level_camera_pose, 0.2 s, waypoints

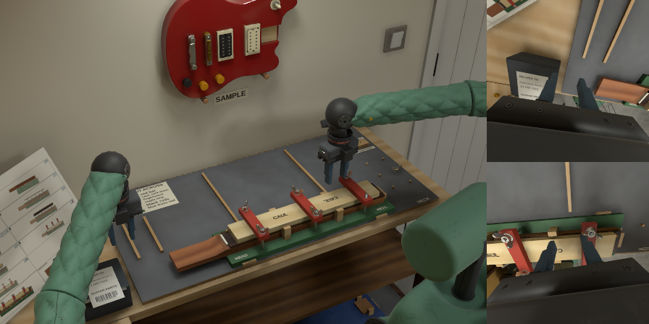R 256 1029 1400, 0 100 0, 83 0 56, 46. L -315 1016 1131, 0 100 0, 90 0 43, 38. Base. Camera 1150, -1 57 82, 100 1 0
R564757600500600500583500556046 L421754533500600500590500543038 B500500500

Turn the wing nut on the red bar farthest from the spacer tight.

R564757605500600500575500566046
